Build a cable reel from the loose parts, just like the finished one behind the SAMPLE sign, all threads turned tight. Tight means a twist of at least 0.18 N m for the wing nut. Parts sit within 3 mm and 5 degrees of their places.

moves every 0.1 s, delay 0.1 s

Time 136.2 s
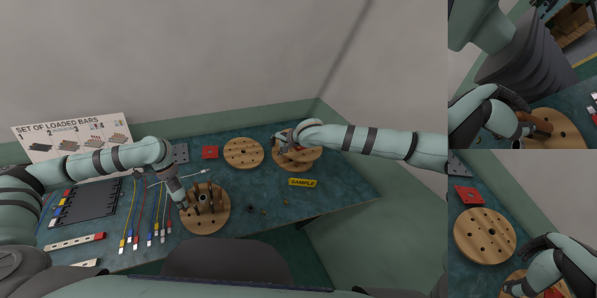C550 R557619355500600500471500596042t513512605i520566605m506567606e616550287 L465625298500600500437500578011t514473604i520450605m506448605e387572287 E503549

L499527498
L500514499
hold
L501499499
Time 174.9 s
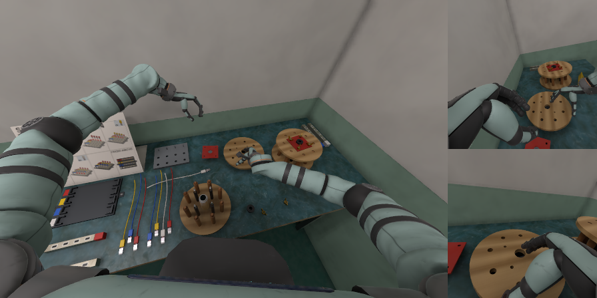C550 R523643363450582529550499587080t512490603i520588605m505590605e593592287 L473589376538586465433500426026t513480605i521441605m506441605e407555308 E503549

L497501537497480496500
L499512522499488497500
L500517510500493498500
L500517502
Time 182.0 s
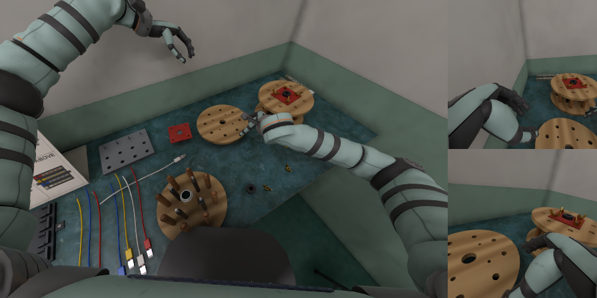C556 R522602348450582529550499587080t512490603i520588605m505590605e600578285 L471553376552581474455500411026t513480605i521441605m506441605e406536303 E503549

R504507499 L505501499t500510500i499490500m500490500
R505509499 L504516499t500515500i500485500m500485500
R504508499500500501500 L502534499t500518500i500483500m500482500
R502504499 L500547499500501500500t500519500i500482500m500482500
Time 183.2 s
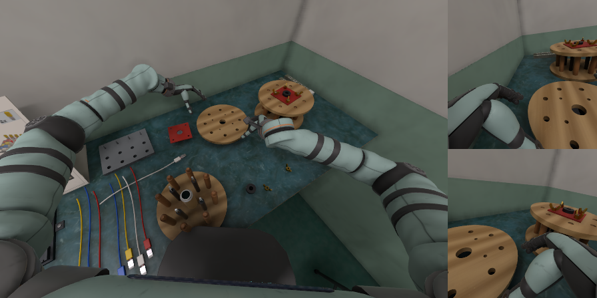C556 R524606348449581529550500587080t512490603i520588605m505590605e601580283 L473601376552581473454500411081t512510603i520412605m506411606e408562301 E503549

L500502498
hold
hold
hold
hold
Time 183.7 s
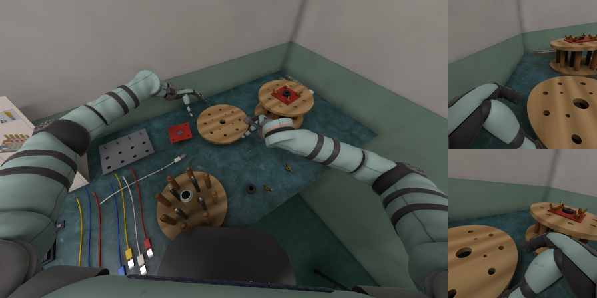C556 R524606348449581529550500587080t512490603i520588605m505590605e601580283 L473606377552581473454500411081t512510603i520412605m506411606e409564301 E503549

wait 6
Li498499500m499511500
Li495499499m498535491
Li494499499m499548471
Li495499499m500541460
Li497500500m501521466
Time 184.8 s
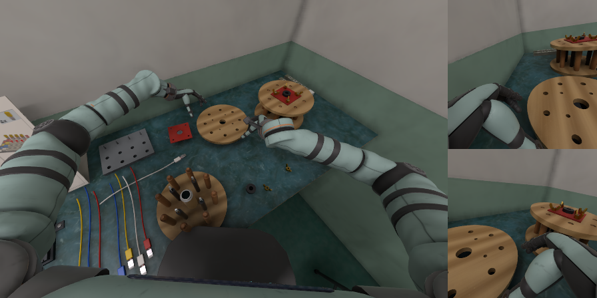C556 R524606348449581529550500587080t512490603i520588605m505590605e601580283 L473606377552581473454500411070t512510603i516411604m504443597e409563301 E503549

Lm501506482
Lm500501493
hold
hold
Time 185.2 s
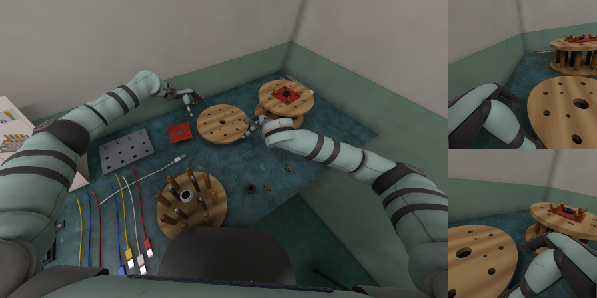C556 R524606348449581529550500587080t512490603i520588605m505590605e601580283 L473606377552581473454500411060t512510603i513411604m505463564e409563301 E503549

Ri499501499m500494500
Ri496501499m499478496
Ri494501499m499453477
Ri494502499m500454463
Rm501470465
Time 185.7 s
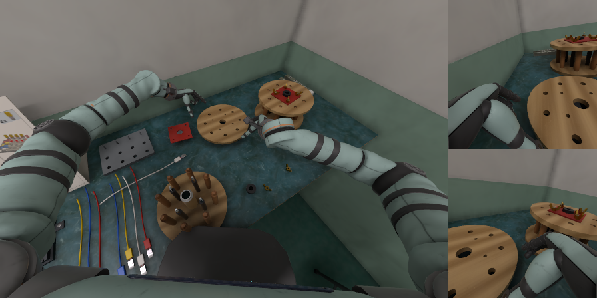C556 R524606348449581529550500587074t512490603i517586605m504566601e601580283 L473606377552581473454500411060t512510603i513411604m505463563e409563301 E503549

hold
hold
Rm500499495
Rm500500496
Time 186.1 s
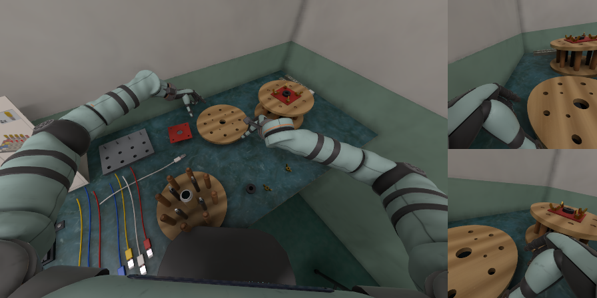C556 R524606348449581529550500587060t513489603i513588604m505537567e601580283 L473606377552581473454500411060t512510603i513411604m505463563e409563301 E503549

R500499499
R500504500 L500503499501500501500
R500509500 L501509499
R500514499499500500500 L502514499
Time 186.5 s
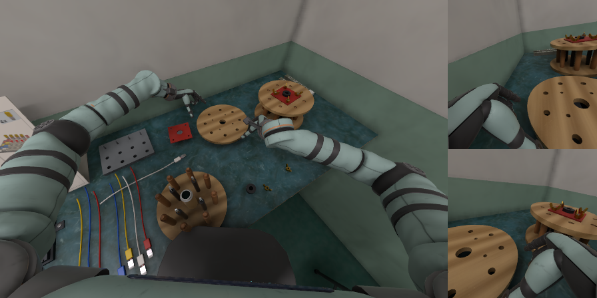C556 R524607349450581529550500587060t513489603i513589604m505537563e601580283 L473607377551582473454500411060t512510603i513411604m505463563e409564301 E503549

R500518500 L502517499
R499518500 L503518498
R498515500e496505499 L503515497
R495509501e494502503 L505508496
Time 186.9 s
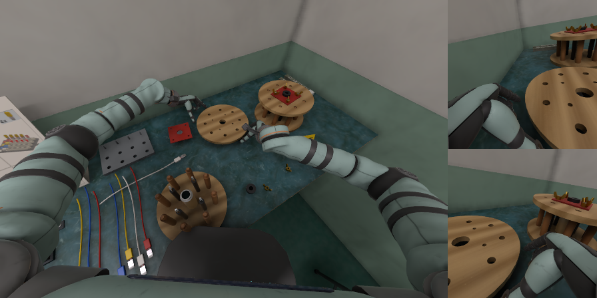C556 R524614349450582529550501587060t513489603i513589604m505537563e600584281 L473614377551582474454500411060t512510603i513411604m505463563e412568301 E503549

R493502503 L507502495
R493499503 L507500495
R494498502 L506499495
hold
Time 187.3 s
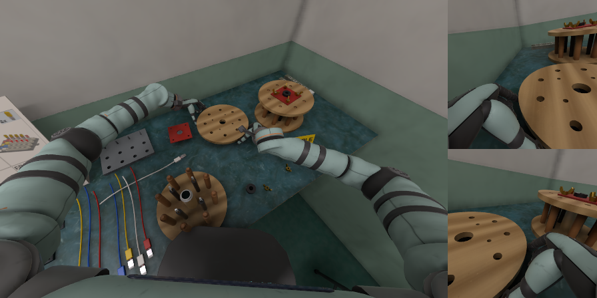C556 R521617350450582529550501587060t513489603i513589604m505537563e598585282 L476617375551582474454500411060t512510603i513411604m505463563e412570301 E503549

R499498500t501500500
Lt502500500i501500500
hold
R499498499 L501497498
R499496499t503501500i502500500 L501495498t502500500
R499492499 L501492498t503500500
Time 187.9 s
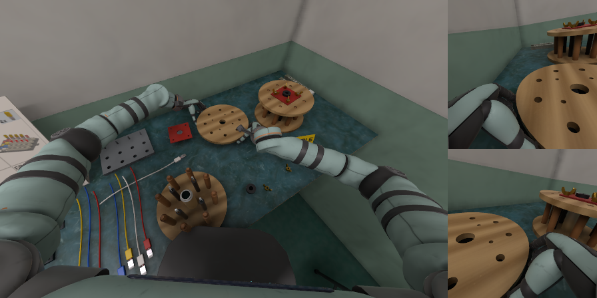C556 R521617351450582529550500587061t511489603i512589604m505537563e597585283 L477617375551582474454500411061t511511603i512411604m505463563e412570301 E503549

R499487499 L502487498i502499500
R499482499 L502482498
R499473499i502501500 L502472498
R499463498t503501500e501484510 L502462498
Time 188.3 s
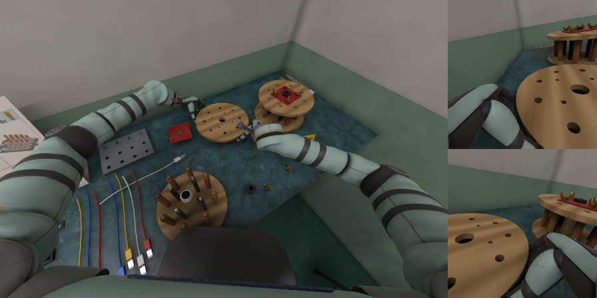C556 R521613351450582529550501586060t512489603i512588604m505537563e597583283 L477613375551582474454500411062t512511603i512411604m505463563e411567301 E503549

R500457498t503502500i503501500e501480512 L502457497t504498500
R501456498t503502500e502479511 L502455496
R505455495501498500500t502504501e507478507 L505455490500498500500
R511457490501495500500 L509457482500495500500
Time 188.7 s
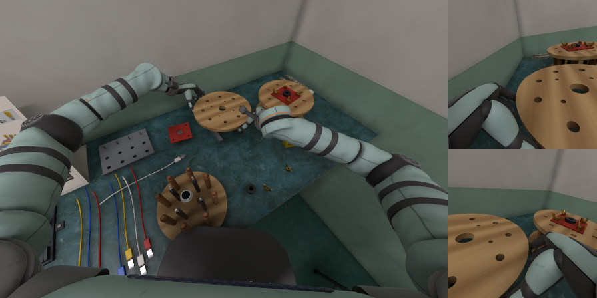C556 R521597351450581529550500586059t513491602i513590604m505537563e598576287 L477597374551582474454500411061t513510603i513410604m505463563e407558301 E503549

R520466484500491500500t502505502 L515465469500491500500t502499500
R527476479500488500500 L521475458500488500500t502498500e479468489
R532486475500486500500i501498501 L525486450500487500500t503497501i501501501
R533494474500485500500t502502500 L526494447499487499500t504496501
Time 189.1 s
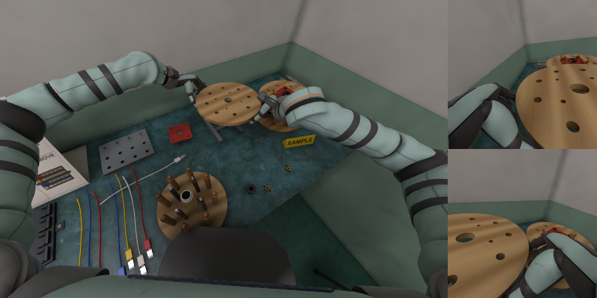C556 R529583345447581523540500592058t513493604i514590603m505537563e609567283 L482583363554582481466500406060t513509602i513410603m505463563e398546297 E503549

R532497474500485500500t502501499 L527497447499487499500t505498501
R530497475500485500500t502500499i500497501 L528498448499486500500t504498500i501502501
R527498477500486500500 L526498452500487500500
R524498480500488500500 L523497458500488499500
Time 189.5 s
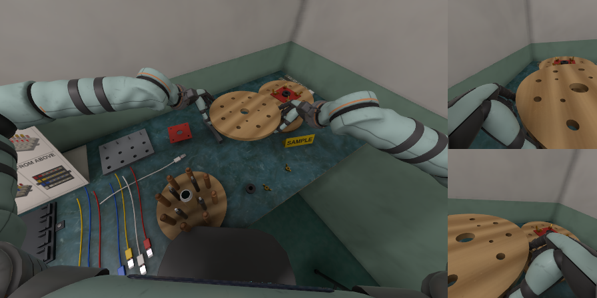C556 R543582334443581511519500598056t514494603i513590603m505537563e625561266 L493582342557582492487500401058t514508603i513410603m505463563e395541296 E503549

R516498485499491500500 L517497469500491499500t502499500
R509498490500494500500 L511498481500495500500
R503498494500497500500 L505498491500498500500
Lt501500500
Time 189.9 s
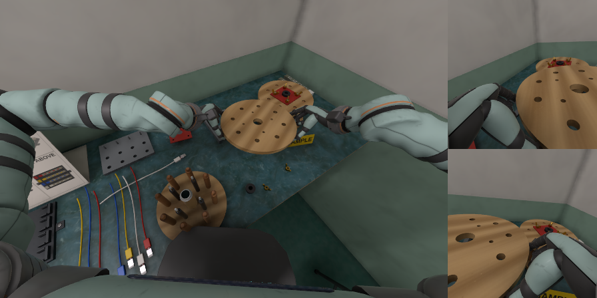C556 R551582328442581503505500600056t514494603i512588604m505537563e631554255 L501582329558581500500500400057t515507603i513411604m505463563e400543300 E503549

L500498499i501502501
hold
Ri502499500 Lt501499500i502502501
hold
Ri502500500 Li502502501
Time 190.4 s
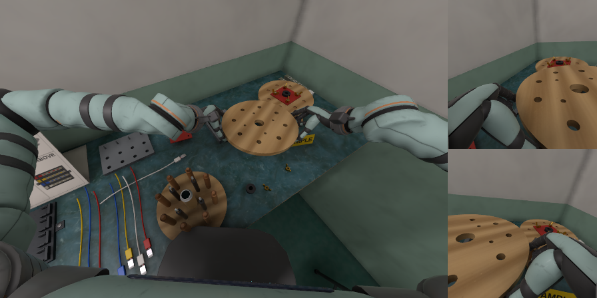C556 R551582327442581503505500600056t513494603i513588604m505537563e632554254 L501582328558581500501500400057t514507602i513411604m505463563e401543300 E503549

Lt500499500
hold
Ri502500500
hold
Ri502499500
Ri501498500
Rt501500500i501496501
Ri501495501
Ri501494502
Ri501493502
Ri501493502 B499499503
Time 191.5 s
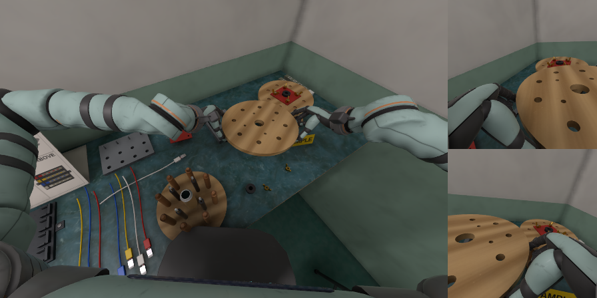C556 R551582327442581503505500600055t513493602i513585604m505537563e632554254 L501582328558581500501500400057t513506602i513411604m505463563e401543300 E503549

Ri501492502 B498498506
Ri501493502 Li501502501 B498498508
Ri502493502 B497497510
Lt502500500 B496496512
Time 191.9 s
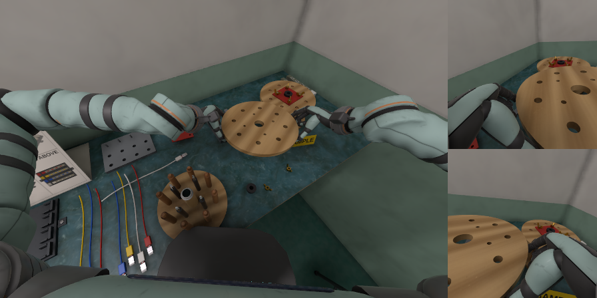C556 R551582327442581503505500600052t513493602i513580606m505537563e632554253 L501582328558581500501500400056t513506602i513412604m505463563e401543301 E503549

B496495514
Lt503500500i502501500 B496495515
Ri502497500 B496495516
Ri502498500 Li501500500 B495495516
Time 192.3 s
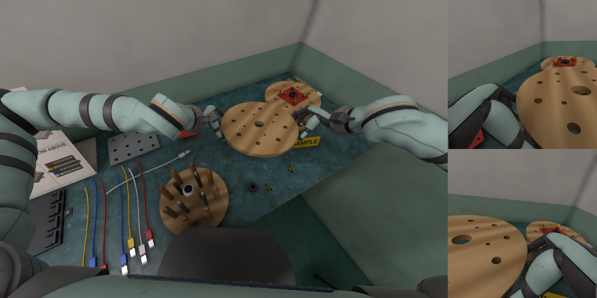C556 R551582327442581503505500600051t513493602i513578606m505537563e632554254 L501582328558581500501500400057t512507602i513412604m505463563e401543300 E503549

Rt502501500i502499500 B495495516
Lt504499501i502498500 B496495516
Rt503501500 B496496515
Rt504500500 Li502498499 B496496514
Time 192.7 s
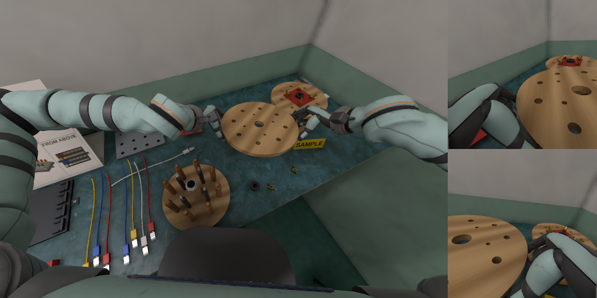C556 R551582327442581503505500600051t514493602i513578606m505537563e632554254 L501582328558581500501500400057t513508602i513413604m505463563e401543301 E503549

Rt505500500 B496496512
Ri502499500 Lt504499500i501499500 B497497510
Rt503500500 Li501499500 B498498508
Rt504500501i502499501 B499498505
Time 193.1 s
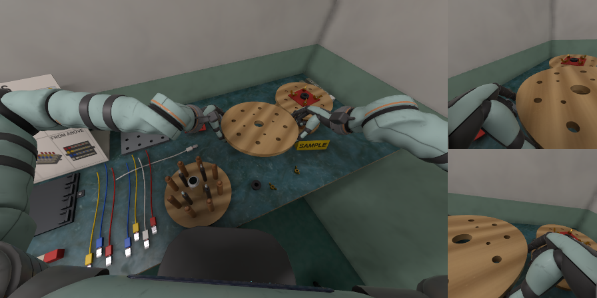C556 R551582327442581503505500600051t516493602i514578606m505537563e632554254 L501582328558581500500500400058t513507603i513410603m505463563e401543301 E503549

Rt502500500
Rt503500500i501498501 B500500501
Li501501500 B499500503
Rt501501500 B498498506
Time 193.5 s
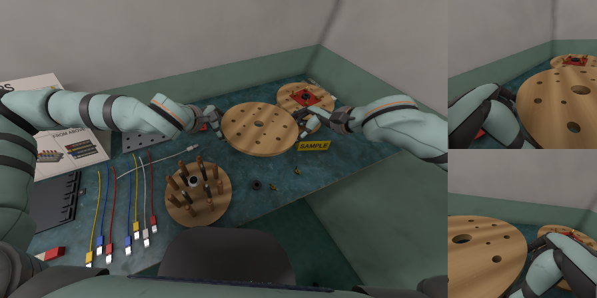C556 R551582327442581503505500600052t516493602i513579606m505537563e632554253 L501582328558581500500500400058t513507602i513410603m505463563e401543300 E503549

Rt501501500i501498500 B498497508
Ri501499500 Li501501500 B497497510
Rt503500500 B496497512
B496496513
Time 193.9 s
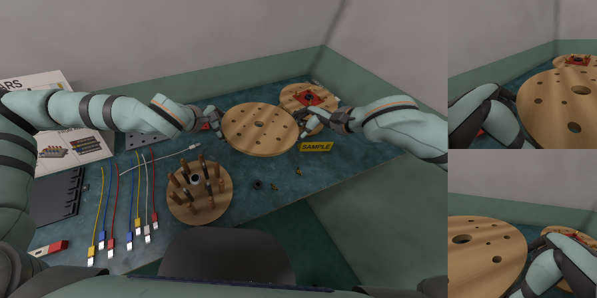C556 R551582327442581503505500600051t515494602i513579606m505537563e632554253 L501582328558581500500500400057t513507602i513411604m505463563e401543301 E503549

Ri502500500 B496495515
B496495516
B495495516
Rt502501500 B495495516
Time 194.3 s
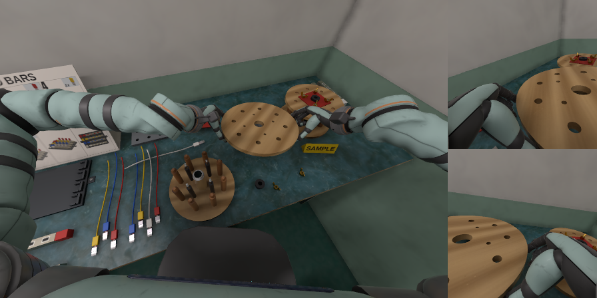C556 R551582327442581503505500600052t516493602i513579606m505537563e632554253 L501582328558581500500500400057t513507602i513412604m505463563e401543301 E503549

B495495517
Rt503500501i501499501 B496495516
Rt501500501 B496495515
Rt503500500 Li501499500 B496496513
